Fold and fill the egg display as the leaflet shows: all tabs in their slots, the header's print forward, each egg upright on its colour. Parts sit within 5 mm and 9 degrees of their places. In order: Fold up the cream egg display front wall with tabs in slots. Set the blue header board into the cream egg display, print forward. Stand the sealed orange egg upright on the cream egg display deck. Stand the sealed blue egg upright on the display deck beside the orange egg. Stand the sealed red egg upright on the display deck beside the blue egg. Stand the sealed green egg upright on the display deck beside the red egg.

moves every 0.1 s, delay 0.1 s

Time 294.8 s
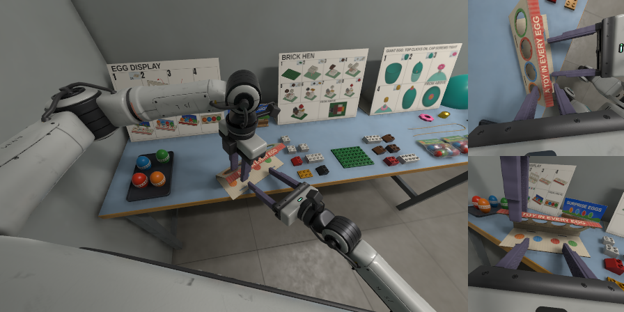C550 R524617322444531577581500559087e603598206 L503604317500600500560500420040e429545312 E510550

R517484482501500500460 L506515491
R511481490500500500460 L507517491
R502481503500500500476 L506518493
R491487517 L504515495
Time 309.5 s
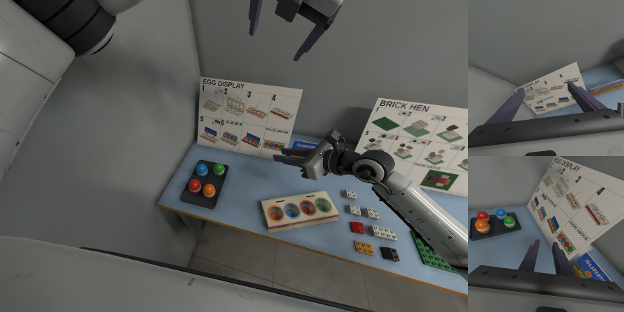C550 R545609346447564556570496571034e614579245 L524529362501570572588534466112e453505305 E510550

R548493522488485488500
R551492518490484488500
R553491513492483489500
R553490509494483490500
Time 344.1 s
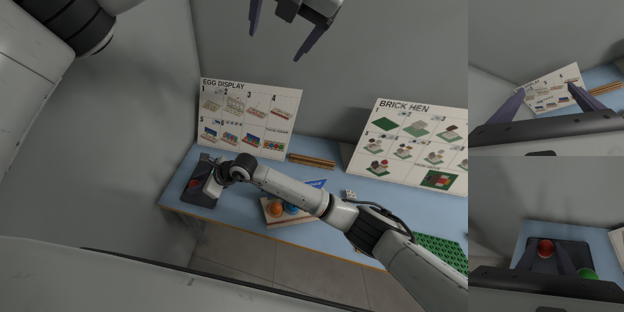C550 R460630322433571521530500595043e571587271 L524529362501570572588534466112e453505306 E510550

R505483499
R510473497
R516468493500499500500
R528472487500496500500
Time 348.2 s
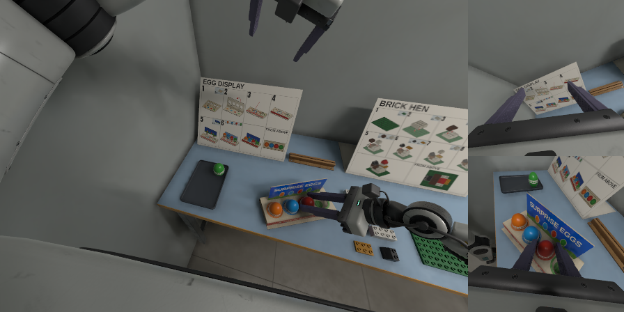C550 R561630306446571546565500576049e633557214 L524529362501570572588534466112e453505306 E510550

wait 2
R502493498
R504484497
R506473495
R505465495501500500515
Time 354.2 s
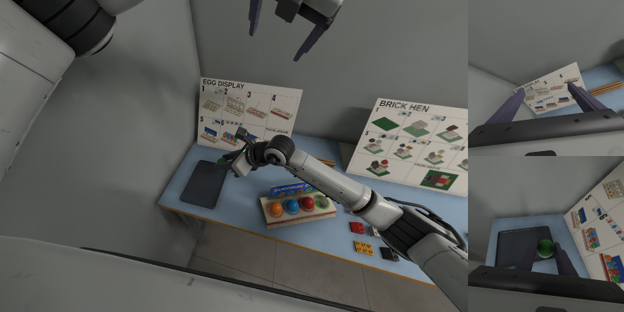C550 R490614338440569540555500584042e591581267 L524529362501570572588534466112e453505306 E510550

R548475479e544487478
R550479477500500501500e545486472
R552482477
R553484477500501500500
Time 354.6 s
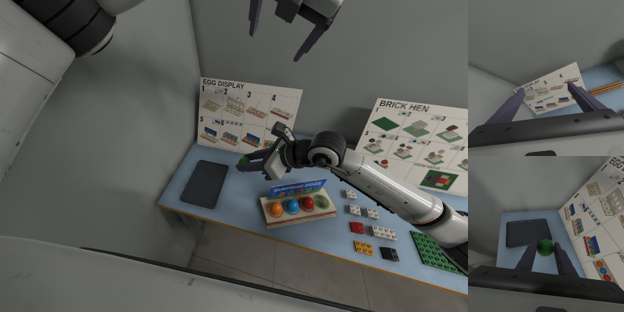C550 R512604328439568541555500583042e611575255 L524529362501570572588534466112e453505306 E510550

R554486476
R555489476499501500500
R556493477499502501500
R556498477500503501500
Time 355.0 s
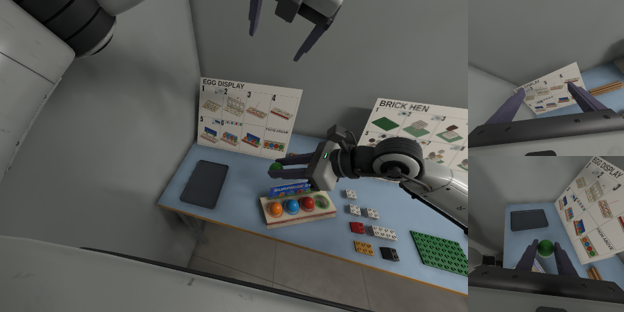C550 R536599318440568542558500582042e627564234 L524529362501570572588534466112e453505306 E510550

R556503477500503500500
R555508477499504500500
R553515479499505500500
R550522481500505499500
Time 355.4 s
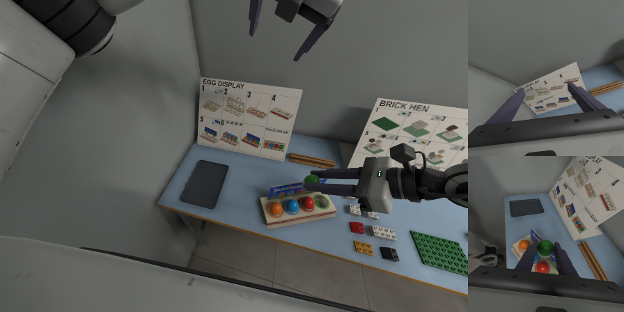C550 R561603308443568546563500578042e635546211 L524529362501570572588534466112e453505306 E510550

R545527483500505499500
R539528486500505500500
R526521490500503500500
R515512494499502499500
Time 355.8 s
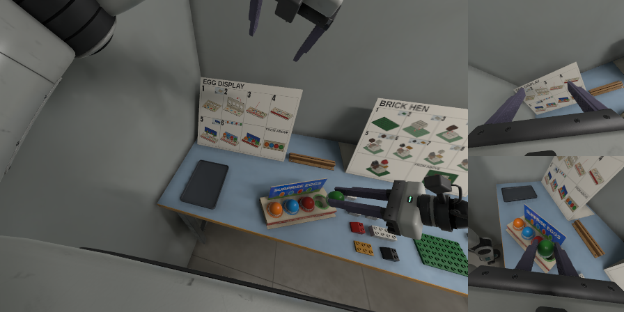C550 R577614301446568550568500573042e635535204 L524529362501570572588534466112e453505306 E510550

R507506498
hold
R500501499500500500500
hold
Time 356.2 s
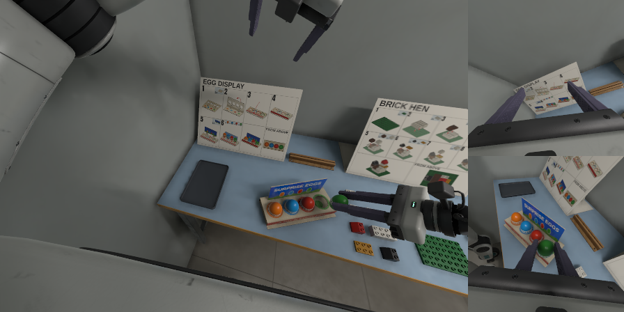C550 R579615301447569550569500573042e635535203 L524529362501570572588534466112e453505306 E510550

hold
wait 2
R498503505
R495506510
R493511515
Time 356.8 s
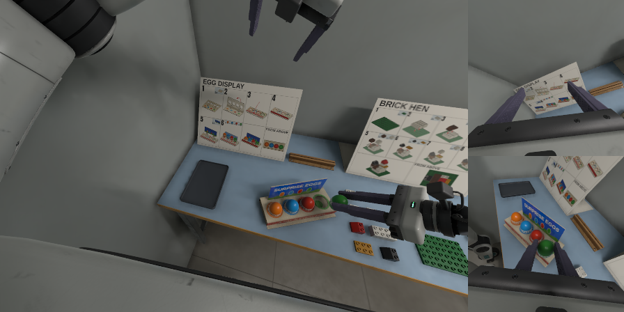C550 R579616302447569550569500573042e635538205 L524529362501570572588534466112e453505306 E510550

R492515517
R494519513
R497520507
R499518503
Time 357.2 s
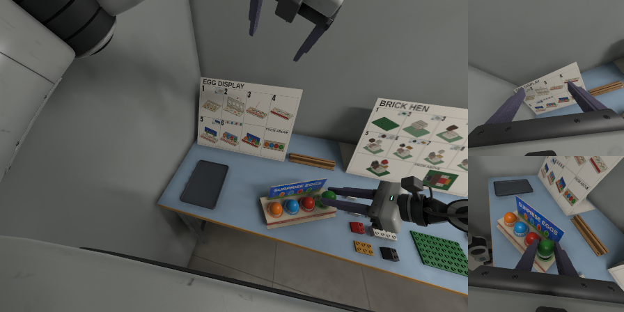C550 R576624308447569550568500573042e634549210 L524529362501570572588534466112e453505306 E510550

R500515501
R500511499
R500506499500500500507
R500502500
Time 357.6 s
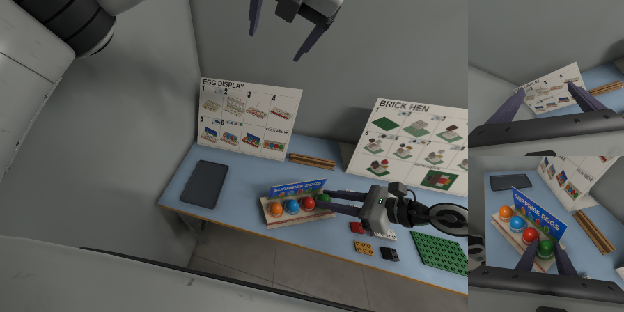C550 R575630308447569550569500573042e634552210 L524529362501570572588534466112e453505306 E510550

hold
hold
R500500500
hold
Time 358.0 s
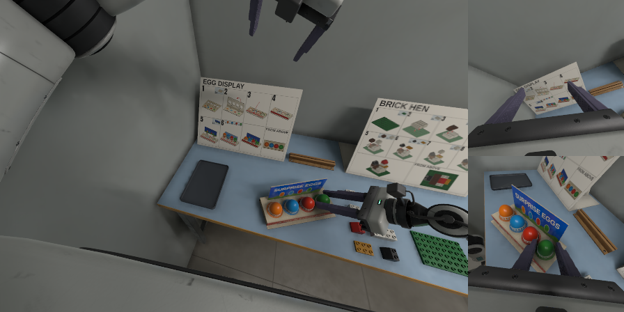C550 R575630308447569550569500573049e634552211 L524529362501570572588534466112e453505306 E510550

hold
R502494499
R503486497
R505476495
R508468493
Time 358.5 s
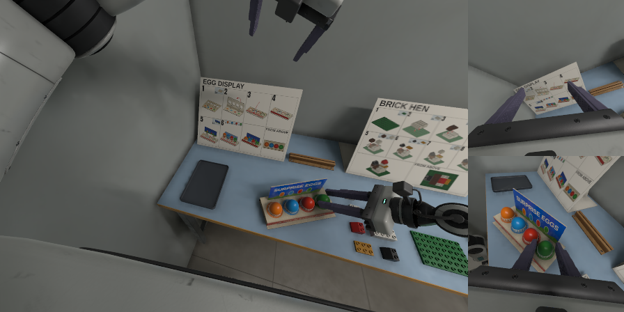C550 R577624307447569550569500573049e635547209 L524529362501570572588534466112e453505306 E510550

R511463490
R514463487500500500540
R518464482500500500540
R522466479500500501540e493459475
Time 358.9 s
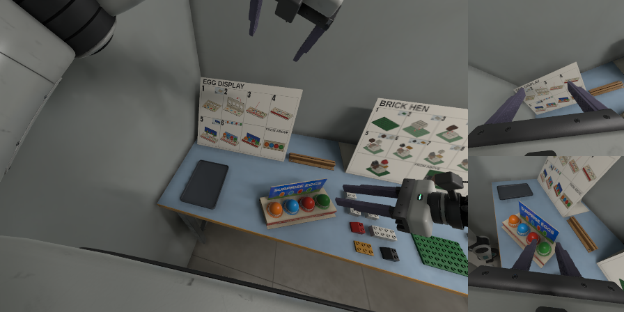C550 R583607301448569550569500572049e634529201 L524529362501570572588534466112e453505306 E510550

R522470480501499501540e491468475
R519475483501499501540
R513484488499500500525
R507491494
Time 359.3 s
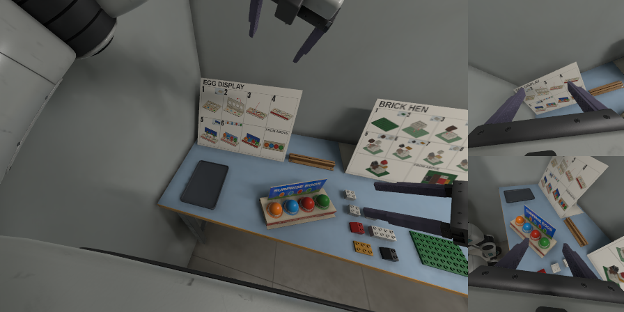C550 R592597294448569550569500573089e630518192 L524530362501570572588534466112e453505306 E510550

R503497497
R501499499
hold
hold
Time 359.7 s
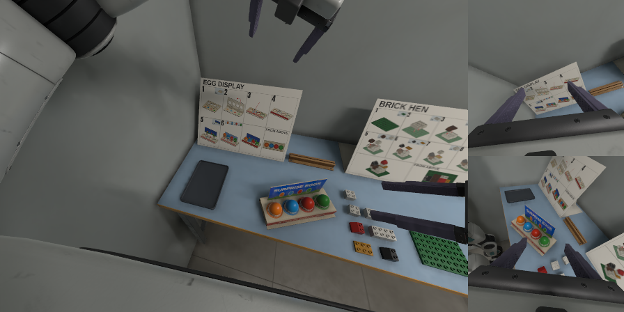C550 R592596293448569550569500573100e630517191 L524530362501570572588534466112e453505306 E510550

hold
hold
hold
hold
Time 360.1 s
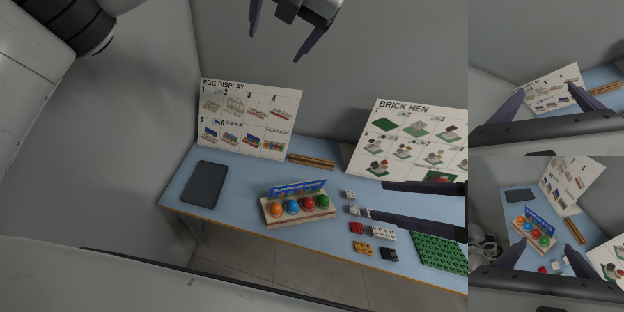C550 R592596293448569550569500573100e630517191 L524530362501570572588534466112e453505306 E510550

hold
hold
hold
hold
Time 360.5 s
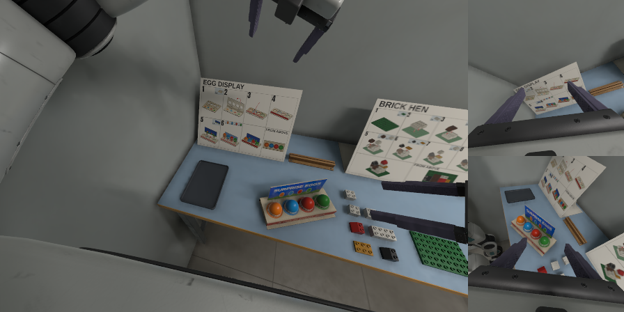C550 R592596293448569550569500573100e630517191 L524530362501570572588534466112e453505306 E510550

done
